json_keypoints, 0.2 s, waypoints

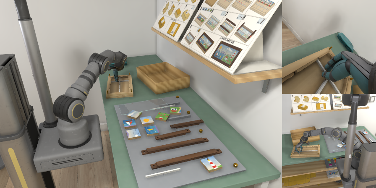R 330 548 32, -2 0 -100, -9 100 0, 10, tips 13 28 104, 17 50 105, 4 51 105. Base. Camera 184 -862 631, 19 87 -45, 97 -23 -3
{"arm": {"points": [332.3, 548.5, 152.0, 331.8, 532.9, 32.1, 329.1, 562.9, 32.0], "thumb": [12.9, 27.5, 104.4], "index": [16.9, 49.9, 104.5], "middle": [4.1, 50.6, 105.3]}, "base": [0.0, 0.0, 0.000]}

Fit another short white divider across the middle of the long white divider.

{"arm": {"points": [335.1, 545.0, 175.3, 335.0, 527.6, 55.3, 332.1, 561.9, 55.3], "thumb": [12.9, 25.8, 104.4], "index": [16.9, 52.5, 104.5], "middle": [4.1, 53.9, 105.3]}, "base": [0.0, -0.1, 0.000]}
